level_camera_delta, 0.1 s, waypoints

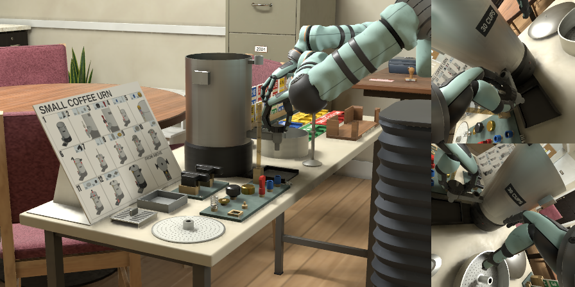R 196 353 1996, 0 100 0, -98 0 -21, 81, tips 13 -10 103, 18 89 104, 3 90 105. L 172 405 1829, -1 100 -1, 96 0 -28, 30, tips 14 -18 104, 20 -61 105, 5 -60 105. Base. Camera 548, 0 24 97, 100 0 0

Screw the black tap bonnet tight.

R501500501500501500500t500500500i500500500 L500500500500579499485t500485496i499508498m500507498 B500500500
